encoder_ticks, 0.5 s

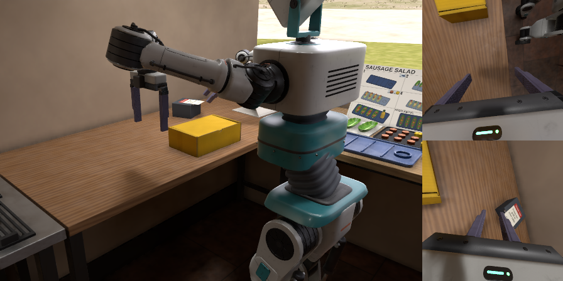R joints 95 40 -104 71 -83 40 -48, 714 -220 133, 57 31 -76, 82 -31 49, 40. L joints 128 59 -121 109 -72 86 -42, 423 302 187, 0 0 -100, -100 -6 0, 128. Torso joints 384. Base. Camera -531 925 550, 68 -64 -36, -68 -73 0
3125,2509,866,2850,1101,2508,1501,40,3505,2719,669,3288,1232,3030,1567,128,384,0,0,2048

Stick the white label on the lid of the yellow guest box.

3064,2554,886,2850,1059,2372,1255,40,3505,2719,669,3288,1232,3030,1567,128,384,0,0,2048
